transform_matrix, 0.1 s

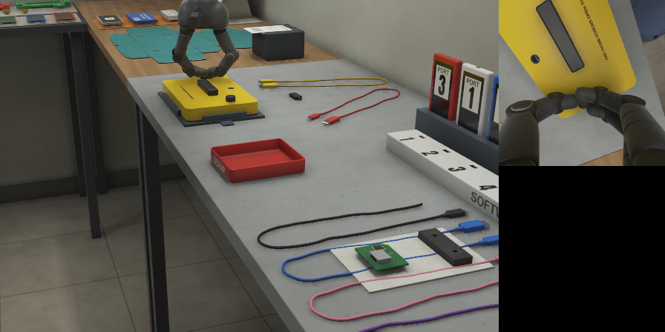R 663 -449 889, -1 0 -100, -23 97 1, 2, tips 0 -15 158, 15 -1 155, -15 19 161. Base. Camera -636 -1195 1278, 83 41 -37, 44 -90 -1
matrix: -0.973 -0.229 -0.007 0.663 -0.229 0.973 0.004 -0.449 0.006 0.005 -1.000 0.889; gripper: 0.002; thumb: 0.000 -0.015 0.158; index: 0.015 -0.001 0.155; middle: -0.015 0.019 0.161
base: 0.000 0.000 0.000

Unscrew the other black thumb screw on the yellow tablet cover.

matrix: -0.785 -0.619 -0.009 0.665 -0.619 0.785 0.002 -0.451 0.006 0.007 -1.000 0.888; gripper: 0.000; thumb: 0.000 -0.002 0.151; index: 0.015 -0.002 0.155; middle: -0.015 0.003 0.154
